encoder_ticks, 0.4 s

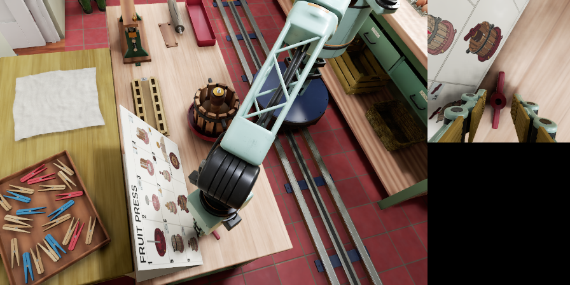R joints -47 77 39 0 64 114, 775 788 42, 0 0 -100, -92 -39 0, 42. Torso joints 143. Camera 889 944 816, -21 -45 -87, -96 25 11
1517,2929,2493,2047,2772,3344,42,143

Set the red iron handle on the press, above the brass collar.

1518,2940,2484,2047,2769,3336,14,143
